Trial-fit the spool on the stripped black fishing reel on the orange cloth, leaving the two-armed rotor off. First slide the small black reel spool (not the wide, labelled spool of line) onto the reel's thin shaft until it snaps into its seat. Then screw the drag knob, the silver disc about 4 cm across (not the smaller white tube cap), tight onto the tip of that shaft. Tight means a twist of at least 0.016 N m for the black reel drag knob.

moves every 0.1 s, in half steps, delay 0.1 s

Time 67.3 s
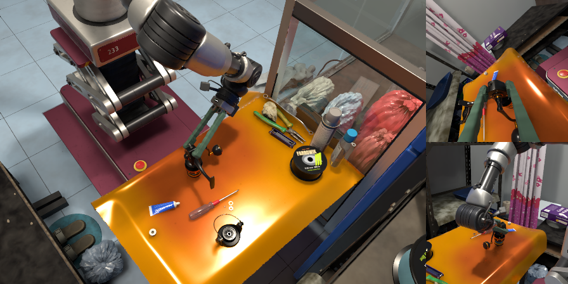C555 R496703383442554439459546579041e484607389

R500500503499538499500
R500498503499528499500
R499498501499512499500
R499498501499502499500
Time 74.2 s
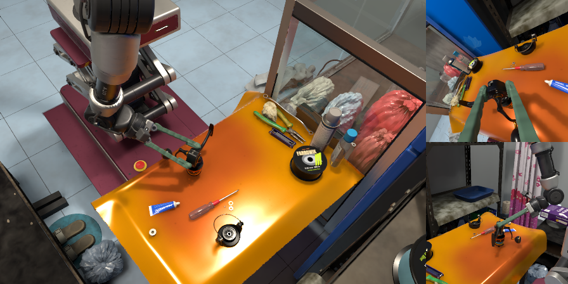C555 R498703379581556481452544424041e464585381

R497500503503536497500
R497498503503536497500
R497500506501536499500
R497500506501536499500
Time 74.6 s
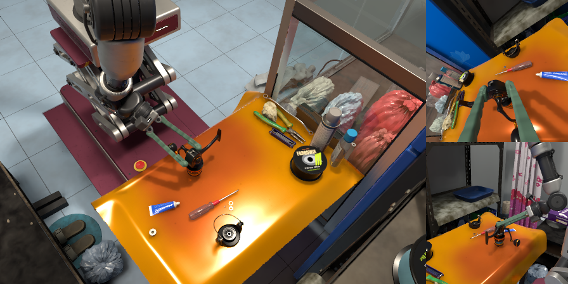C555 R497703379572555458432545441041e466588381

R499498504503536497500
R497498503503536497500
R499500504501538499500
R499500504500538500500
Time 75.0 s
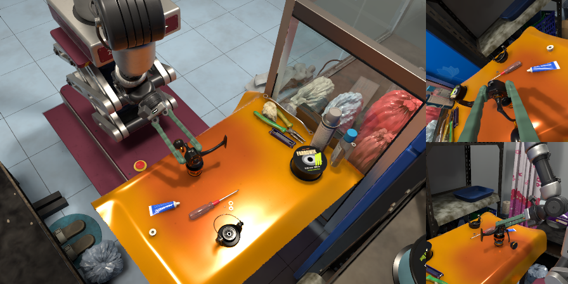C555 R496703379560555442420545460041e468591381

R499500504500538497500
R496500504500536497500
R497500503501536499500
R497500503501536499500
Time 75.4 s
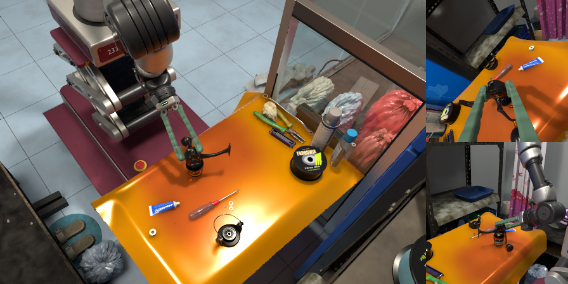C555 R496703380541555427412545485041e473596383

R497500506500536497500
R497498506500538497500
R499500504500538497500
R497500503500536497500
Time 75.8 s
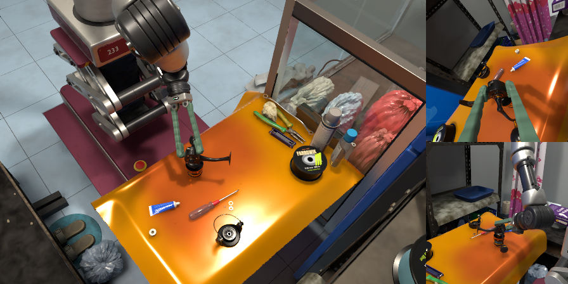C555 R496703380518555419411545511041e477599385

R497498506500536500500
R499498504500536500500
R499500504500538497500
R499500504500538497500
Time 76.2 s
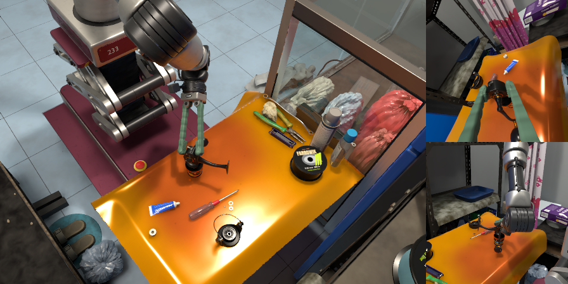C555 R496703381491555417419545539041e480602386

R499500504499536499500
R499500504499536499500
R499498504500536497500
R499498504500536497500
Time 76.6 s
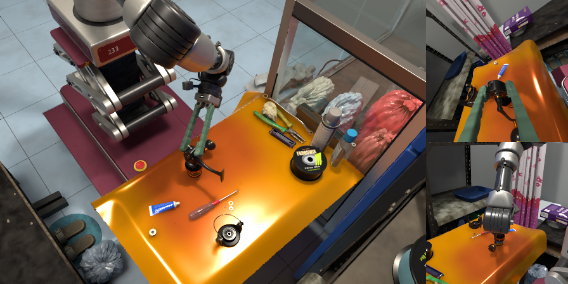C555 R496704382470555422432545558041e482604387

R499500504499536499500
R500500506499536499500
R501500504499538499500
R500498503499536499500
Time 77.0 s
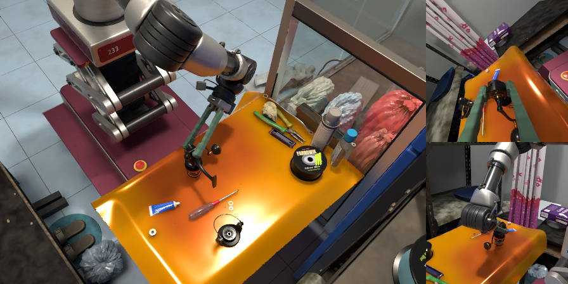C555 R496704382449555434451545575041e483607388

R500498503499536499500
R500498503499538499500
R500500503500528500500
R499500501500512500500
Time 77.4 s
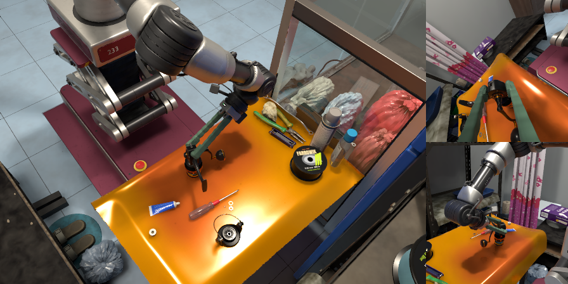C555 R496704383431555453478545586041e483610388

R497498503
hold
hold
R499490501
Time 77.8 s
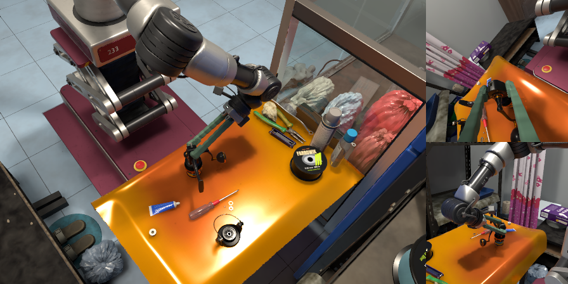C555 R496704383430555455480545587041e483610388

R499484501e508492506
R499484501500494500500e515484507
R499486501500488500500
R499490501500478503500
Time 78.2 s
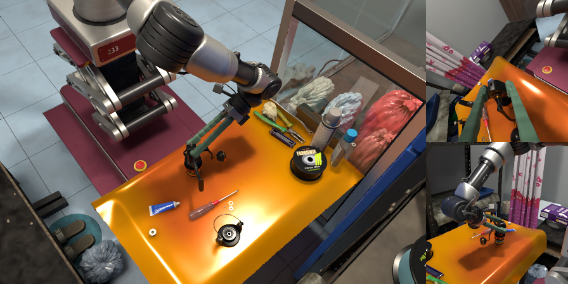C555 R496701383431555453477545586041e484605388

R499496501500468503500e532468524
R499496501500458503500e549452539
R497494500500452503500e536460531
R496496499503448503500
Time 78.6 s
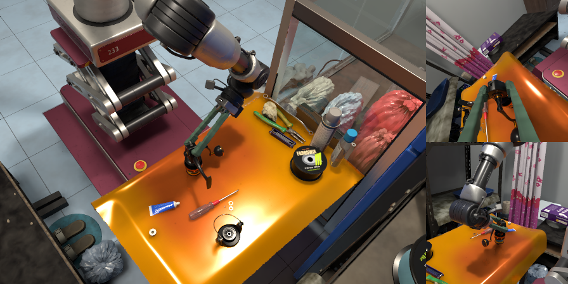C555 R496701383445554436453544576041e491596394

R496498499501446504500
R497494500499448504500
R499496501500448503500e499502501
R500498500500448503500
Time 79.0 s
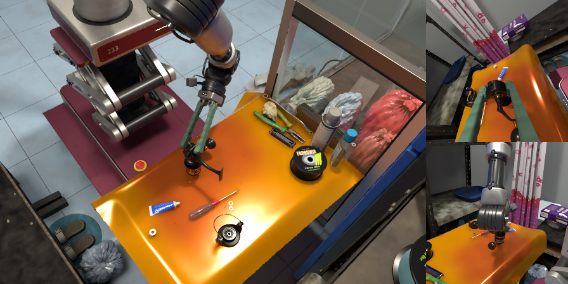C555 R496701382471553420428543555041e493593396

R496498499499448501500
R499496499499448501500
R499498499501448501500
R499498499501448501500e479502484
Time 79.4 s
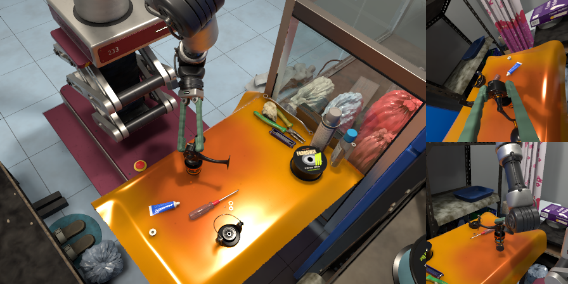C555 R496701381509553416411542517041e492592396

R497496497500446500500
R500498497499446499500
R501500499499448501500
R501498499499446501500e463494477
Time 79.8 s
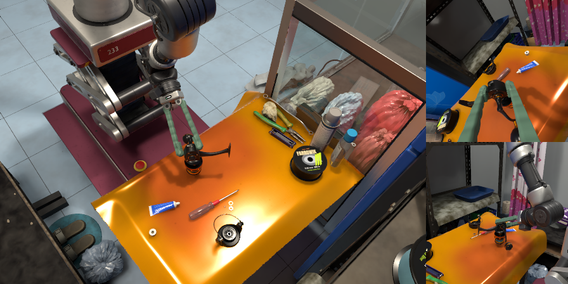C555 R496701381542553426412542480041e487593392

R501496499500446500500
R501496499500444500500
R503498500500446500500
R503498500500446500500
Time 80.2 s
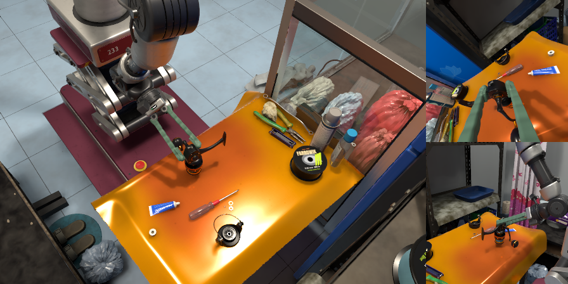C555 R496701380566553446425542449041e481591388

R503498503500446500500e493492499
R503496503500446500500
R503496503500446500500e501502501
R503496503500446500500
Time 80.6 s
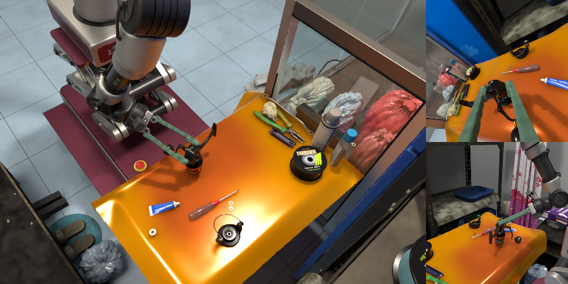C555 R497701379583553482456542421041e477588386

R504498504500446500500
R503498503500448500500e511522503
R503498503500448500500
R504498504499446499500
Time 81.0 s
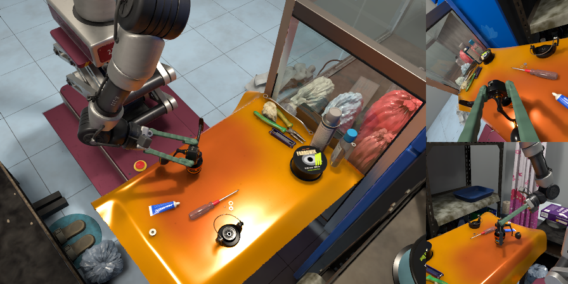C555 R498701379584553513487542410041e478589386

R503496503499446499500
R501498504497448500500e517542503
R501498504499448501500
R503500503500456500500
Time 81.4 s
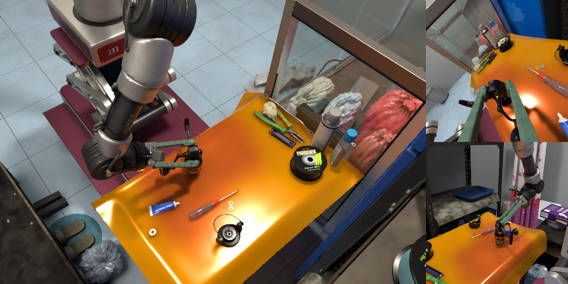C555 R498701380572553545524542412041e480594387

R501504504499466499500
R501506504499474499500
R500506503500484500500
R499504501501494499500
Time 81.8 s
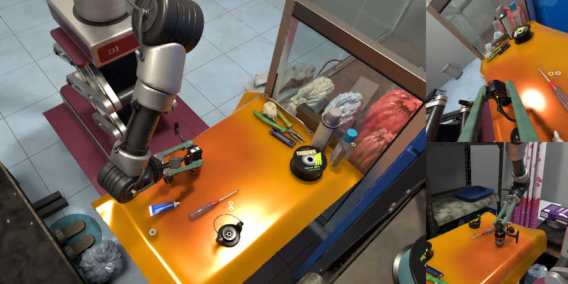C555 R499702380555553564549542424041e483600388

R499502501
R499502501500500500500
hold
hold
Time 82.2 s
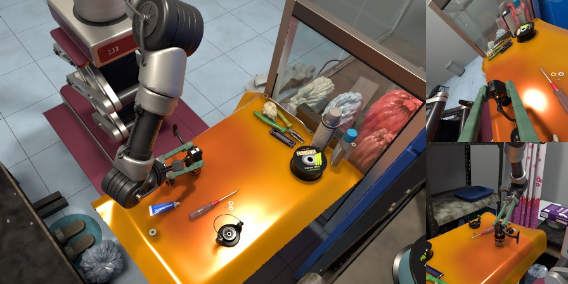C555 R499703380554553566551542425041e483601388

R499496501500502500500
R497498500500516500500
R496500501500530500500
R494500500500538500500
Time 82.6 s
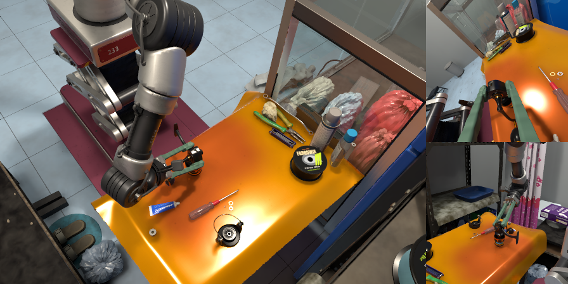C555 R499703380559553561544542421041e481599387

R496500499500538500500
R496500499500538500500
R496500501500536500500
R496500501501536501500
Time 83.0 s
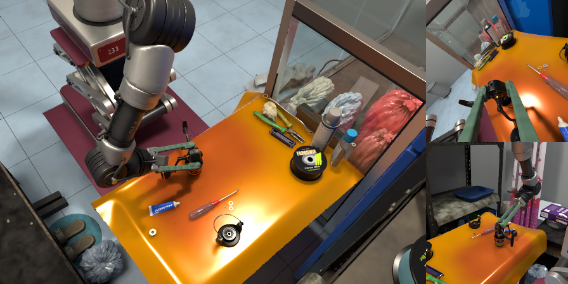C555 R498704380575552541520542411041e478594386

R496500501501538501500
R496498501500536500500
R496500501500536500500
R496500501500536500500
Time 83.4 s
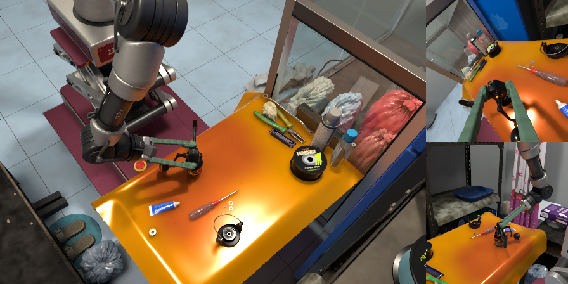C555 R498704380583553521496542409041e476592385

R496500501500536500500
R496500501501536501500
R496498501501538501500
R496498501500538500500
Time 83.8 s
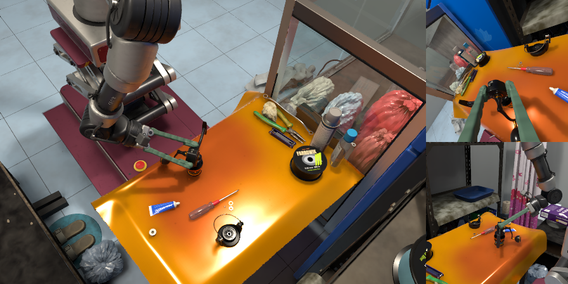C555 R497704380585553496471542414041e473590384

R494500503501536499500
R496500504501536499500
R497500503500536500500
R499500504500536500500
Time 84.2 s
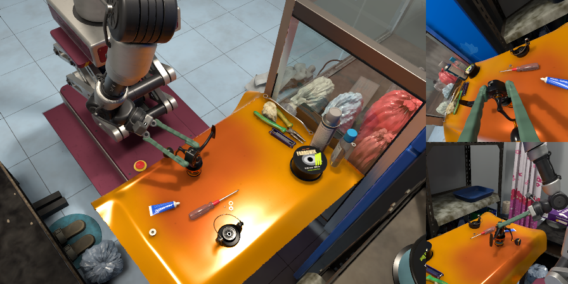C555 R497704380579553469444542428041e473591383

R499498504501536499500
R499500504501536499500
R499500504500536500500
R497500506500538500500
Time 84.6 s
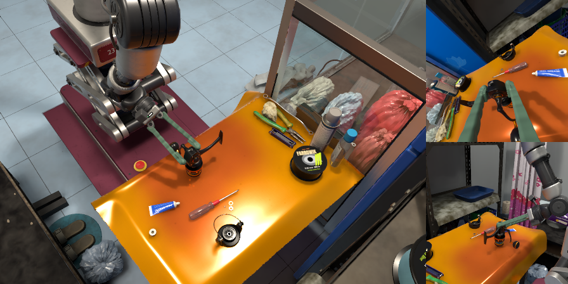C555 R496704380569553451428542444041e474593384

R496500504501538499500
R497498503501536499500
R499500504501536499500
R499500504500538500500
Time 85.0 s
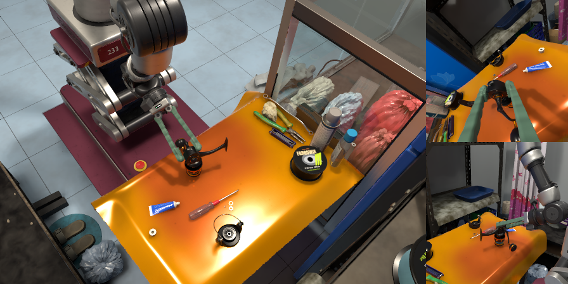C555 R496704380550553431414542470041e478597385

R499500504500538500500
R499498504500536497500
R497500503500536497500
R497500503500538500500
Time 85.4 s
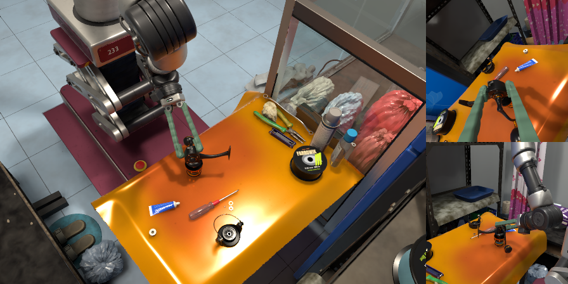C555 R496704381528553420409542496041e481600387

R499498504500538500500
R499500504500536500500
R499500504499536499500
R499500504500536497500
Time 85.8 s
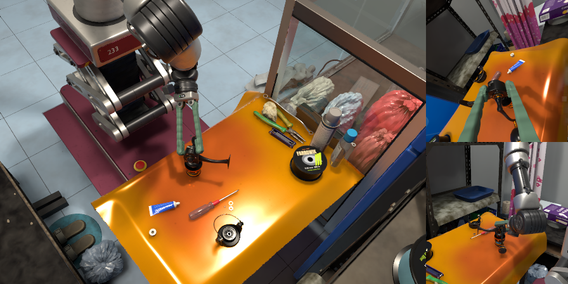C555 R496704382503553415412542522041e483602388

R499498504501538499500
R499498504500538500500
R499500504499536499500
R500500503499536499500
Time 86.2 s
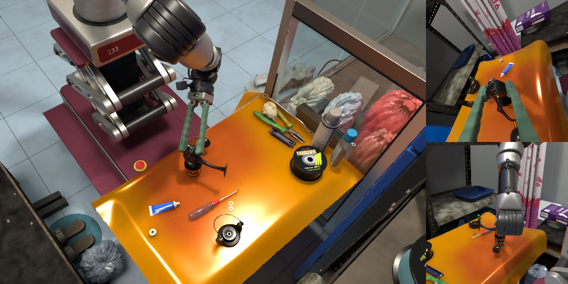C555 R496704382479553418422542547041e485603389

R500500503501536499500
R501498504501538499500
R500498506499538499500
R501500504499536499500
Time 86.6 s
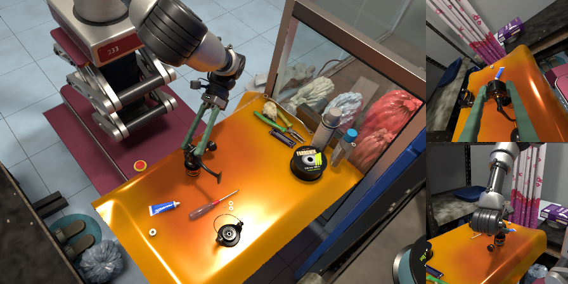C555 R496704383456553428439542568041e485605389

R500498503499536499500
R500498503499536499500
R500500503499536499500
R500500503499536499500
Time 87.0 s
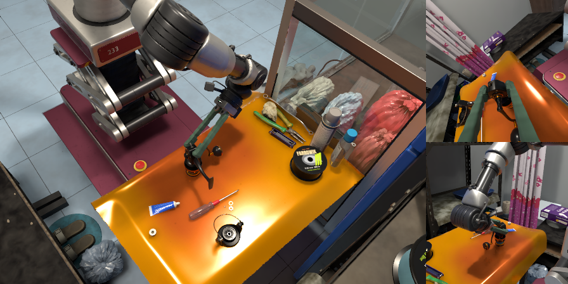C555 R496704383437553443461542582041e486608390

R500498503499534499500
R500498503500522500500
hold
hold
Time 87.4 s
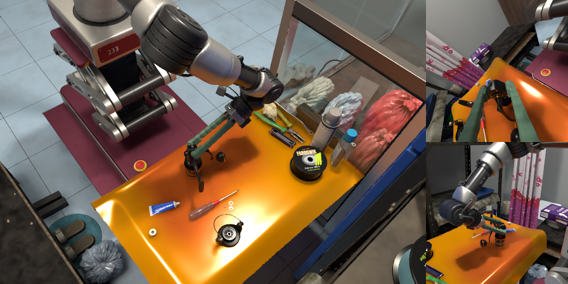C555 R497704384427553457479542588041e485610389

R499490501
R499484501500498500500e508496506
R499484501499494499500e515484510
R499486501499488499500
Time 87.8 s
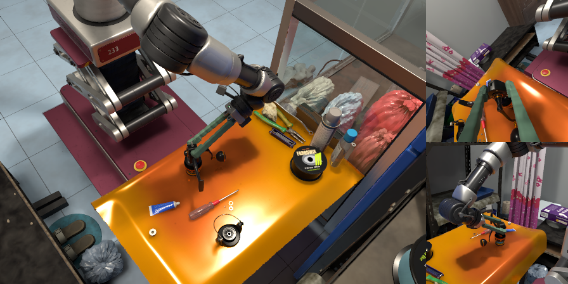C555 R497702383428553456477542588041e486606390

R499490501500476500500e521480516
R497494500500466500500e527468521
R499496501500458500500
R496496499499450501500
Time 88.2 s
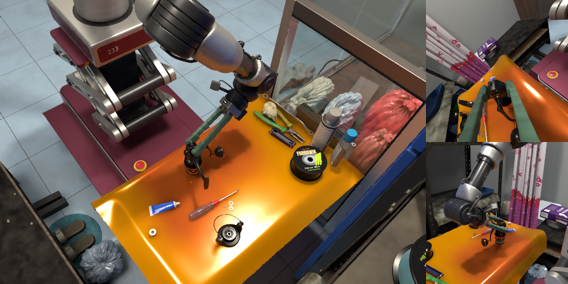C555 R496701383436553444463542583041e489600392

R496496496499446501500
R496498499500446500500
R497498500501446501500e500492500
R499496499500448503500
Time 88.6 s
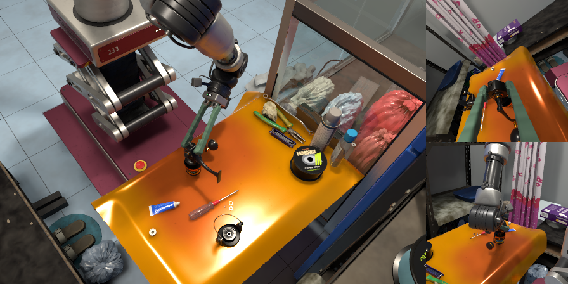C555 R496701382464553423433543561041e491595395

R499498499499448501500
R496498499500448500500e490496493
R496496499500448500500
R497496497500448500500
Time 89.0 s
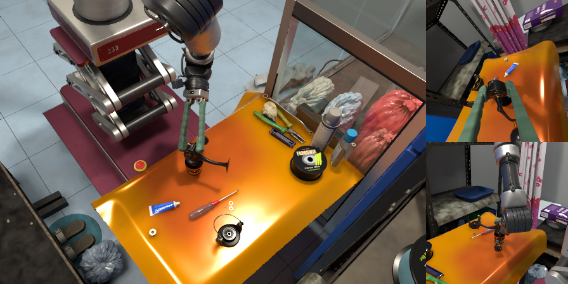C555 R496701382501553415413543525041e490593394

R501498499499446501500
R500498497499446501500e479498484
R500498497500446500500
R500498500500446500500e462494476
